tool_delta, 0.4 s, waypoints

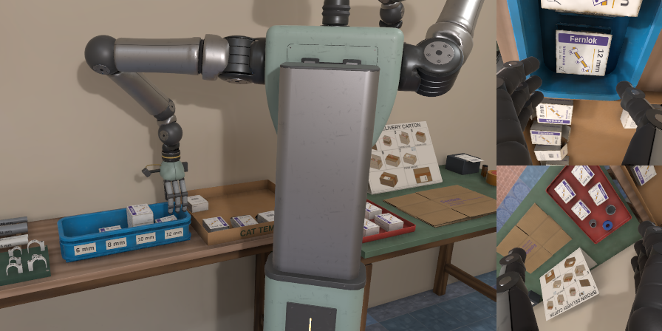R 466 195 1569, 0 100 0, -98 0 21, 126, tips 0 -75 145, 23 74 147, 0 74 147, -23 74 147. L -238 573 1406, 0 100 2, -43 -2 90, 90, tips 0 55 145, 23 -53 147, 0 -53 147, -23 -53 147. Base. Camera 1488, 1 30 95, 100 -2 0

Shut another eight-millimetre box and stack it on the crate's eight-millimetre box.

R497500501m500500500r500500500 L396480501491499504521t500510500i500490500m500489499r500489500 B500500500
